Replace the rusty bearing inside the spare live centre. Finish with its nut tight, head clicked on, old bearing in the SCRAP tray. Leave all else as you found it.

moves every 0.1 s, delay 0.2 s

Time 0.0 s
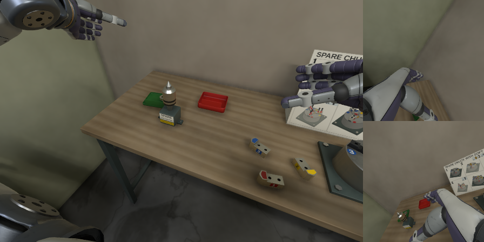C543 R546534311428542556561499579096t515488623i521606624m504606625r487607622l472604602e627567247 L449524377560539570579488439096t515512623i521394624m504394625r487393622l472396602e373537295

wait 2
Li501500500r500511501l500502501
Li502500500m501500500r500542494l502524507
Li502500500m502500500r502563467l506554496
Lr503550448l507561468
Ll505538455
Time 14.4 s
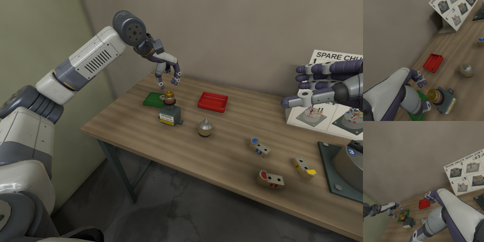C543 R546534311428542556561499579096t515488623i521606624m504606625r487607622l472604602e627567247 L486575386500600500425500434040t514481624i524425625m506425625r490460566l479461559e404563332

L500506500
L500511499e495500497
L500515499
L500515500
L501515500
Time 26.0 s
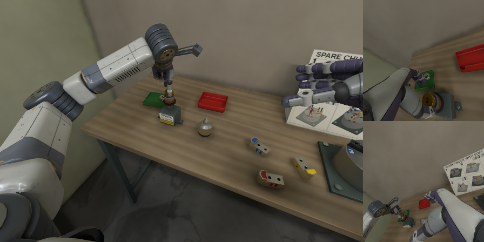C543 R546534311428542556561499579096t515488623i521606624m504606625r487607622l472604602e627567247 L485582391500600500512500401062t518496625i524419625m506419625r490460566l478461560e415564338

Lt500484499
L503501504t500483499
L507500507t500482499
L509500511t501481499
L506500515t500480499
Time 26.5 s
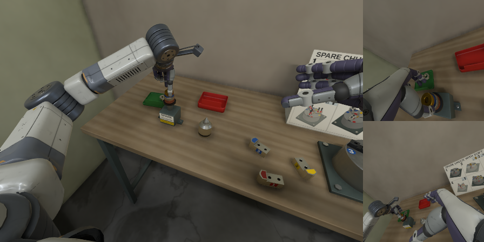C543 R546533311428542556561499579096t515488623i521606624m504606625r487607622l472604602e627567248 L486582391500600500512500401060t516494624i524419625m506419625r490460566l478461560e416564338

L500500516
L494500515t495488498
L490500511t494498499
L488499507t495504500
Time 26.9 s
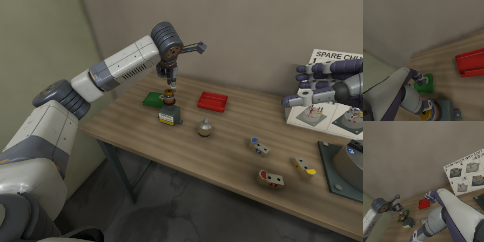C543 R546534311428542556561499579096t515488623i521606624m504606625r487607622l472604602e626567247 L488582395500600500513500401042t519476624i524419625m506419625r490460566l478461560e419563339

L488499502t499511501
L488500497t500512501
L490500492
L493501488t499511501
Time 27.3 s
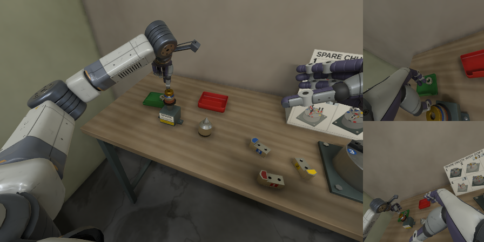C543 R546534311428542556561499579096t515488623i521606624m504606625r487607622l472604602e627567247 L483582398500600500513500401045t515479624i524419625m506419625r490460566l478461560e417563338

L499501485t499513501
L505501484t501515501
L511501486t503515500
L515501490t506513500
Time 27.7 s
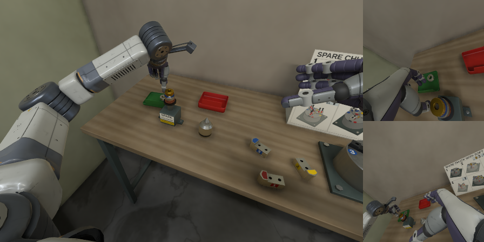C543 R546534311428542556561499579096t515488623i521606624m504606625r487607622l472604602e627567247 L481582394500600500513500401048t511482624i524419625m506419625r490460566l478461560e414563337

L515500493t509505500i500501500m500501500
L510500494t509498501
L504500493t504496501
L501500492t500489501i500504500m500503500r500500498l500500499
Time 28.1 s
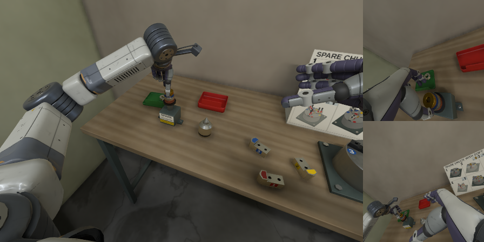C543 R546534311428542556561499579096t515488623i521606624m504606625r487607622l472604602e627567247 L485582390500600500512500401063t514497624i524419625m506419625r490460566l478461560e415564338

L501500491t499485499i500506499m500506499r500500497l501500497
L502500491t499497500i500502500m500503500r500500501l501500500
L501500493t499497499r500500501
Lt499500500l500500502
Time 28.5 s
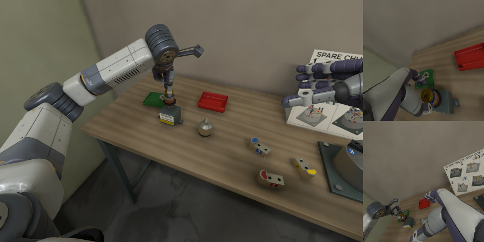C543 R546534311428542556561499579096t515488623i521606624m504606625r487607622l472604602e627567247 L486582387500600500513500401045t516484624i524424625m506423624r490460564l479461558e415564338

hold
hold
Lt500495500i500505500m500504500
hold
Lt500495500i500505500m500504500
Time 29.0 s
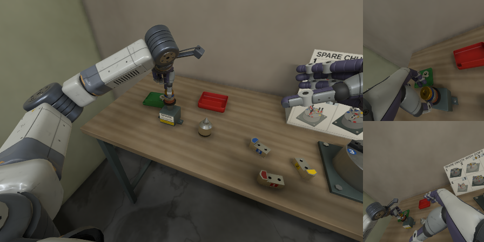C543 R546534311428542556561499579096t515488623i521606624m504606625r487607622l472604602e627567247 L486582385500600500513500401046t515484624i524423625m506423625r490460566l479461560e415564337

Lt500496500i500505500m500504500
Lt500496500i500505500m500504500
Lt500496500i500505500m500504500
Lt500501500i500505500m500504500
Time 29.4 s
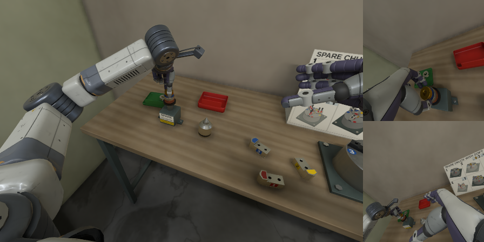C543 R546534311428542556561499579096t515488623i521606624m504606625r487607622l472604602e627567247 L486582385500600500513500401035t515478624i524429625m506428625r490460566l479461560e415564337

Li500505500m501504500
Li500501500m501504500
Lt500499500i500501500m500499500
Lt500492499i499504499m500502499l500500499
Lt501487497i499507498m499504498r500500497l501500497
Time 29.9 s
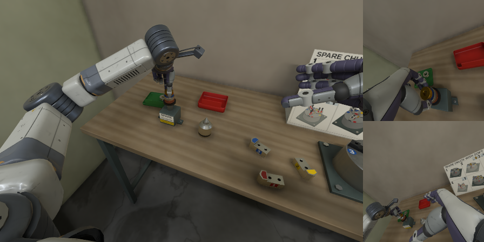C543 R546534311428542556561499579096t515488623i521606624m504606625r487607622l472604602e627567247 L486582385500600500513500401030t515479624i524434626m506433625r490460566l479461560e415564337

Lt500490498i499506498m500504499
Lt501490498i499507498m500505499r500500497l501499497
Lt501489498r500500497l501500498
Lm500505498l500500498
Lr500500497l500500498
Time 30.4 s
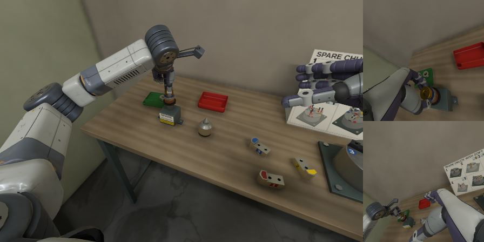C543 R546534311428542556561499579096t515488623i521606624m504606625r487607622l472604602e627567247 L486582385500600500513500401027t515477624i524435625m506434625r490460562l479460556e415564337

Ll500500498
L500499500r500499497l500499498
L500498500
L500497500
L500496500m500504499r500499498l500499498
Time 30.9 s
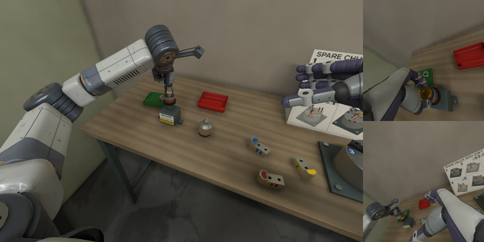C543 R546534311428542556561499579096t515488623i521606624m504606625r487607622l472604602e627567247 L486582385500600500513500401027t515477624i524435625m506434625r490460559l479460553e415564337

Lt501487497i499507498m500505498
Lt501485497i499508498m500506498r500499499
Lt501483496i499509498r499498499
hold
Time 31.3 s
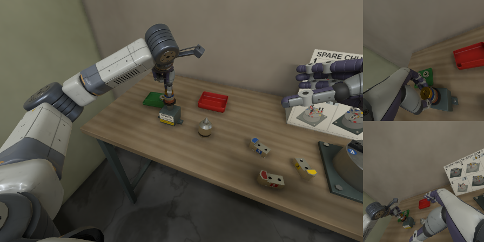C543 R546534311428542556561499579096t515488623i521606624m504606625r487607622l472604602e627567247 L486582385500600500513500401027t515477624i524435625m506434625r490459556l478459551e415564337

hold
L500500500
L500502500t501487497i499506498m500505498
Lt500496499i500502499m500502499
Lt500501500i500499500m500499500
Lt500503500i500497500m500497500
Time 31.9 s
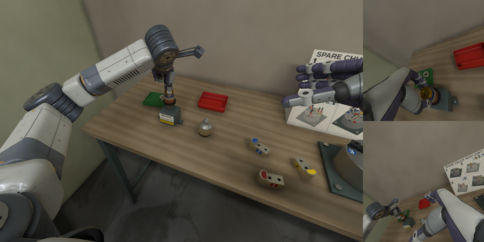C543 R546534311428542556561499579096t515488623i521606624m504606625r487607622l472604602e627567247 L486582386500600500513500401027t515477624i524435626m507435625r490457556l478459551e415564337

Lt500505500i500495500m500495500
Lt500507500i500490500m500491500r500502504l500501504
Lt500503500i500492500m500493500r500501504l500501503
Lt500499500i500496500m500496500r500502507l501502506
L500500499500503500500l501500503
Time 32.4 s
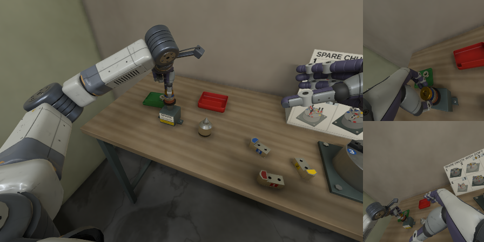C543 R546534311428542556561499579096t515488623i521606624m504606625r487607622l472604602e627567247 L486582386500600500513500401038t515482624i524429626m507429625r490458557l478459552e415564337

L500500500500521500500r500500503l500499503e482496492
L500500500500541500500r500500502l500500502
L499500500500550500500r500500502
L499500500500552499500
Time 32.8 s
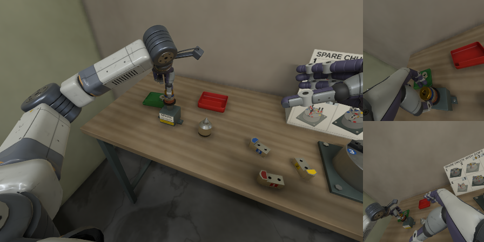C543 R546534311428542556561499579096t515488623i521606624m504606625r487607622l472604602e626567247 L486582385500600500501500400041t515481624i524425626m507425625r490459563l478460557e412564336

L500500501500553499500r500500502l501500501
L500500501500553499500l501500501
L500500500500553499500
L500499500500553499500l500501501
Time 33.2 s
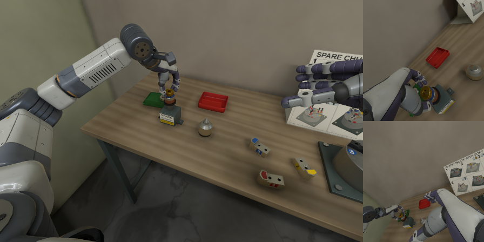C543 R546534311428542556561499579096t515488623i521606624m504606625r487607622l472604602e627567247 L486583385499600500433499426041t515481624i524425626m507425625r490460565l478460559e403565331

L500500501500553500500
L500500501500553500500
L500500500500553500500
L500500500501550500500
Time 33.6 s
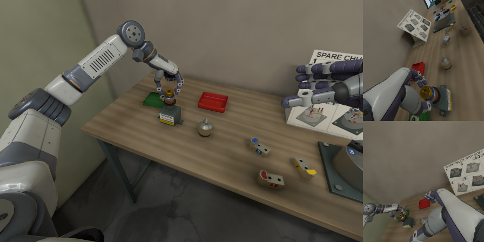C543 R546534311429542556561499579096t515488623i521606624m504606625r487607622l472604602e627567247 L486582385500600500400500492041t515481624i524425626m507425625r490460566l478461560e409566335

L501500500501532500500
L500500500500512500500
L499500499
Lt500495500i500506500m500505500
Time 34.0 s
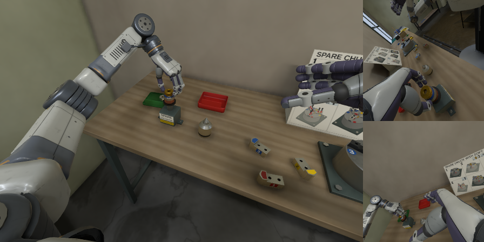C543 R546534311428542556561499579096t515488623i521606624m504606625r487607622l472604602e626567247 L486582385501600500416500554041t515481624i524425626m507425625r490460566l478461560e425564341

hold
L500500501t500495500i500506500m500505500
Lt500496500i500506500m500505500
Lt500496500i500506500m500505500
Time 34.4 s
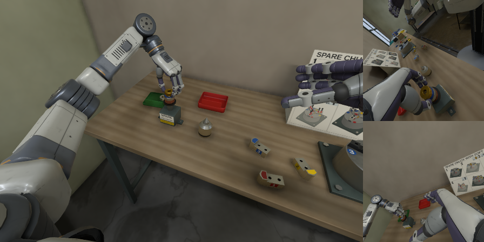C543 R546534311428542556561499579096t515488623i521606624m504606625r487607622l472604602e627567247 L486582385500600500417500556034t515478624i524429626m507429625r490460566l478461560e425564341

Lt499501500i499501499m500505500
Lt500496499i499504499m500501500r500500499l501500499
Lt501488497i499507498m500503498r500500497l501499498
Lt501482495i499510497m499506497l501500497
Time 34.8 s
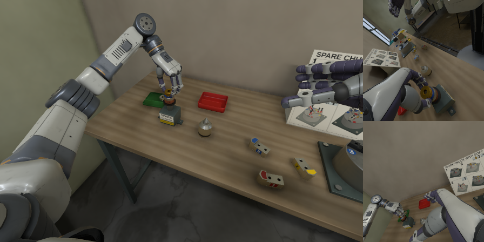C543 R546534311428542556561499579096t515488623i521606624m504606625r487607622l472604602e627567247 L486582385500600500417500556029t515477625i524432626m507433626r490460566l478461560e425564341

Lt501482495i498511497m499507497r500500497l501500497
L500500500500497500500m500508498r500500497l501500497e495497499
L500500500500479500500t502484496r500500497
L500500500500459500500t502489498i499509498m500505499r500500497l500500498
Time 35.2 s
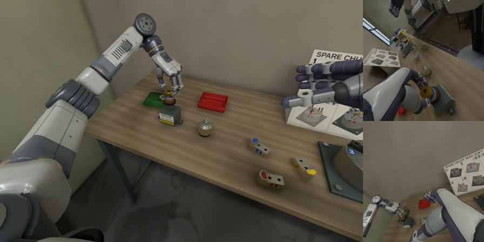C543 R546534311428542556561499579096t515488623i521606624m504606625r487607622l472604602e627567247 L486582385500600500417500556026t515474624i524433625m506433625r490460563l479461557e425564341

L499500500500449500500i499508498r500500497l500500498
L499500500500447500500t502487497l500500498
L500500500500446500500t502485497i499509498m500506498r500499497l500499498
L500500500501446500500t502484496i498510498
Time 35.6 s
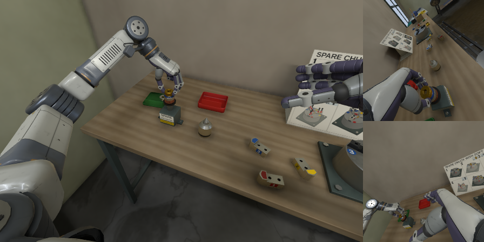C543 R546534311428542556561499579096t515488623i521606624m504606625r487607622l472604602e627567247 L486582385500600500401500511027t515475624i524433626m506433625r490460560l479461554e413566336

L500500500501446500500t502483495i498511497m500507497l500499499
L501500500500447499500r500499499l500499499e495492498
L501501500500447499500
L501500500500447500500
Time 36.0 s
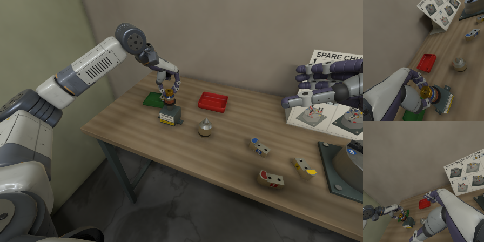C543 R546534311428542556561499579096t515488623i521606624m504606625r487607622l472604602e627567247 L486582385499600500422499438026t515475624i524433626m506433625r490459557l478460552e403565331

L501500500500446500500r500499499l500499499
L501500501500445500500
L501500500500446500500e539487519
L501500501499450500500e535477516
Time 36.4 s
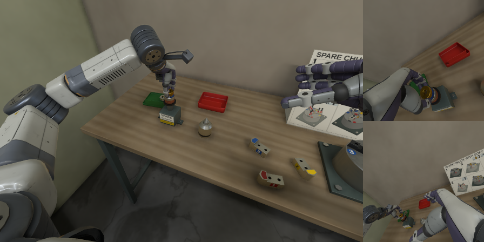C543 R546534311428542556561499579096t515488623i521606624m504606625r487607622l472604602e627567247 L486583385500600500487500401026t515475624i524433625m506434625r490458557l478459551e409564335

L501499501500467501500
hold
Lt504482496i499509498r499499500
L501500501499500500500
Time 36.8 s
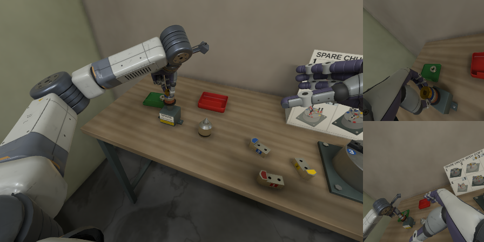C543 R546534311428542556561499579096t515488623i521606624m504606625r487607622l472604602e627567247 L486582385500600501550501413026t514476624i523434625m506434624r490458556l478458551e421558341

L501500501
Le499494500
L501499501
L501498501e499492500
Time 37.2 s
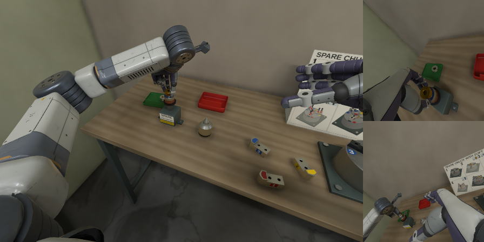C543 R546534311428542556561499579096t515488623i521606624m504606625r487607622l472604602e627567247 L486582385500600501552501415026t514476624i524434626m506434624r490457556l478458551e423558341

L501497501e498493500
Le500492499
hold
Lt503484496i499508498m499504499
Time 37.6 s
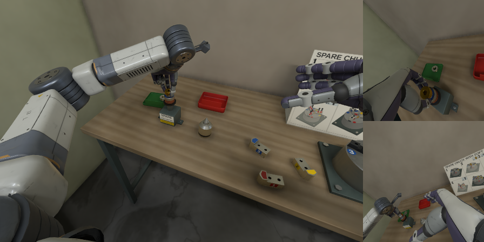C543 R546534311428542556561499579096t515488623i521606624m504606625r487607622l472604602e627567247 L486582385500600501552501414026t514476624i524434626m506434624r489457556l478458551e422555341

Lt503487497i499507498m500503499
Lm500503499
L500499500t502487497
L500493500500501500500t501487497e498492499
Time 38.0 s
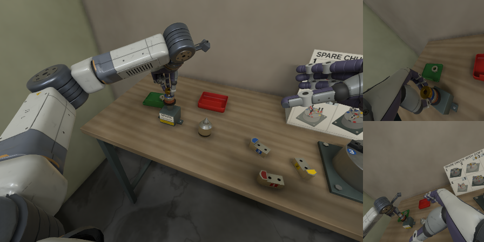C543 R546534311428542556561499579096t515488623i521606624m504606625r487607622l472604602e627567247 L486581385500600501552501414027t516475624i524433626m506434625r489457556l478458551e422554341

L501488497500504500500e496483498
L502486484500511500500t501486497i499508498e486480494
L503490469500518500500e478479490
L504504459500524500500t501485496i499509497m500505498e475488488
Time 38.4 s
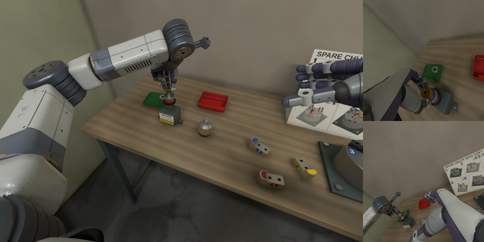C543 R546534311428542556561499579096t515488623i521606624m504606625r487607622l472604602e627567247 L486579385500600500550501413027t516475624i524433626m506434625r489457556l478458551e421550340

L505518456499526500500t501483495i499510497m500506498e473502488
L505531459499527500500t501482495i499511497e474511488
L505537465499527500500
L504542471499528500500
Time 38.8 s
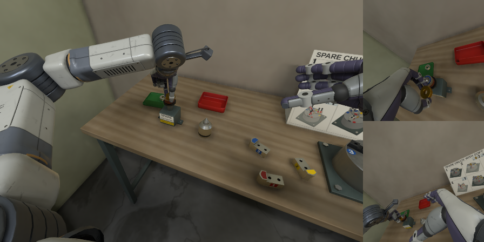C543 R546534311428542556561499579096t515488623i521606624m504606625r487607622l472604602e627567247 L488580370500600501520501402026t516475624i524433626m506434625r489457556l478458551e411546336

L503545477499527499500
L502547483500526499500
L501546489500525500500
L500538494500520500500
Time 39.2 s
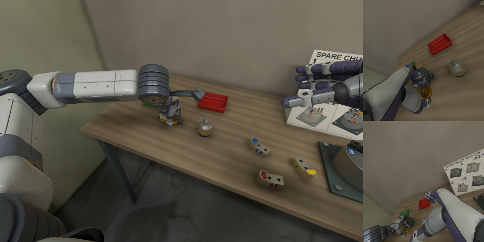C543 R546534311428542556561499579096t515488623i521606624m504606625r487607622l472604602e627567247 L489597357500600500481500402026t515474624i525433626m506433625r489457556l478458551e401553331

L500528498500514500500
L500516500
L500510500t502487497i498508498m500505498
L500505500t501496499i499503499m500502499
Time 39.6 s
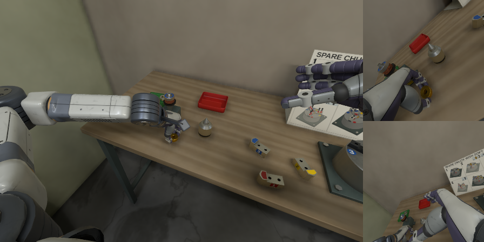C543 R546534311428542556561499579096t515488623i521606624m504606625r487607622l472604602e627567247 L490613354500600500453500412026t515474624i525433626m506433625r489457556l478458551e395559326

Lt500501500i500499500m500499500
Lt500503500i501497500m500497500
Lt500504500i501495500m500495500
Lt500506500i500492500m500493500r500502503l501502504
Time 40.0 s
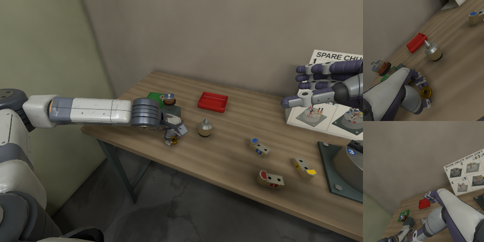C543 R546534311428542556561499579096t515488623i521606624m504606625r487607622l472604602e627567247 L490616354500600500452500412028t516476624i525432626m506433625r489457556l478458551e395560326

Lt500504500i499494500r500501503l500501503
Lt500502500i499498500r500502506l501502506
Li499500500l500501503
Lr500500502
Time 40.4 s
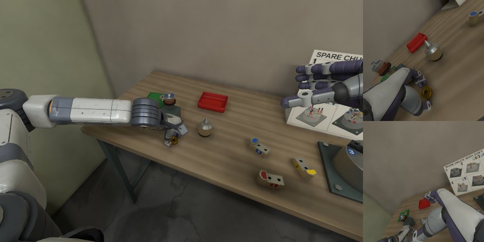C543 R546534311428542556561499579096t515488623i521606624m504606625r487607622l472604602e627567247 L490616354500600500452500412041t515481624i525425626m507426625r490458559l478459553e395560326

Lr500500502l500500502
hold
Lr500500502
Lr500500502l501500502
L500495500
L500486500
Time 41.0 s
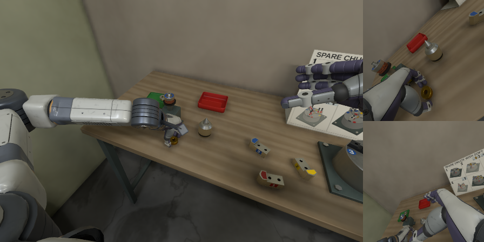C543 R546534311428542556561499579096t515488623i521606624m504606625r487607622l472604602e627567247 L490616354500600500452500412042t515482624i524425626m507425625r490459564l478461558e395560326

L499474502r500501501
L499462504
L499453509t500503500i500497500m500496501
L499451514
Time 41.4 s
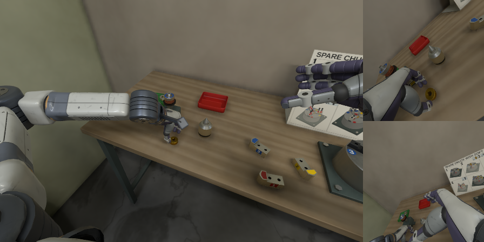C543 R546534311428542556561499579096t515488623i521606624m504606625r487607622l472604602e627567247 L490608354500600500452500412042t515482624i524425626m507425625r490460566l479461560e394559326

L498452521i500497500m500497500
L496456528
L495462535e506486504
L495469541
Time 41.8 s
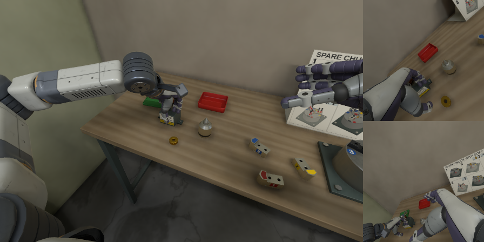C543 R546534311428542556561499579096t515488623i521606624m504606625r487607622l472604602e627567247 L489588361500600500452500412048t515485624i524422626m507421625r490460566l479461560e395553326

L495481544
L495495544
L495509535
L497518518
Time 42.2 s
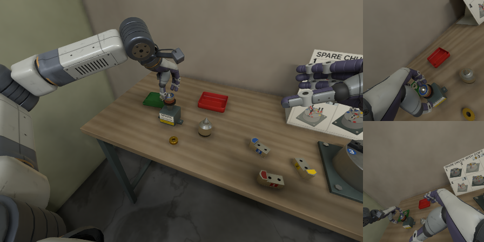C543 R546534311428542556561499579096t515488623i521606624m504606625r487607622l472604602e627567247 L487577378500600500452500412048t515485624i524421626m507421625r490460566l479461560e398549329

L499521505
L500520500
L500515499
L500508500
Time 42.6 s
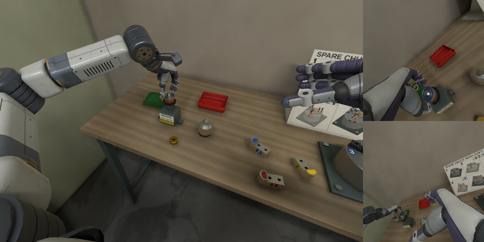C543 R546534311428542556561499579096t515488623i521606624m504606625r487607622l472604602e627567247 L486584385500600500452500412048t515485624i524421626m507421625r490460566l479461560e400551330

hold
L500500500
Lt500494500i500505500m500505500
hold
Li500506500m500505500
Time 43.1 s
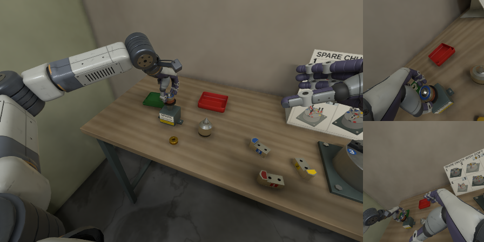C543 R546534311428542556561499579096t515488623i521606624m504606625r487607622l472604602e627567247 L486587385500600500452500412048t515485624i524421626m507421625r490460566l479461560e399552329

Lt499500500i500506500m500505500
Lt500501500i500506500m500505500
Li500501500m500505500
Lt501492499i499505499m500503499
